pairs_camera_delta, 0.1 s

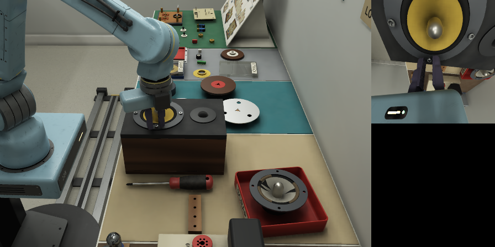R -61 -5 838, 1 80 60, 94 -22 28, 15. Base. Camera 641, -1 -80 -60

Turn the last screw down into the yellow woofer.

position x=-2 y=-1 z=+2 rotation rx=-0.4 ry=-20.9 rz=-15.6 | base forward=+0 left=+0 turn_left=+0.0
